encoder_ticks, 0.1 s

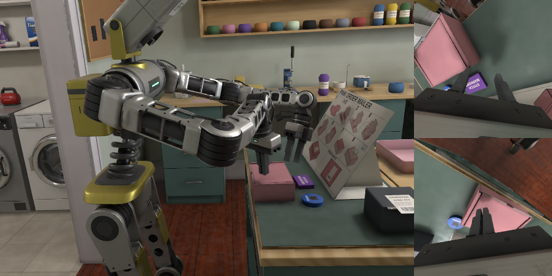R joints 73 22 -81 100 71 -88 30, 427 -16 965, 8 11 -99, -73 69 1, 3. L joints 69 23 -67 52 87 -95 -15, 532 161 932, -25 -28 -93, 60 71 -37, 54. Torso joints 478. Base. Camera 385 -996 1375, -12 95 -30, 99 11 -5
2876,2293,1127,3183,2861,1049,2385,3,2834,2313,1286,2636,3041,963,1881,54,478,0,0,2048

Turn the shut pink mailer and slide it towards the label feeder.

2849,2338,1156,3207,2822,1055,2577,0,2822,2358,1263,2748,3009,943,1748,60,478,0,0,2048
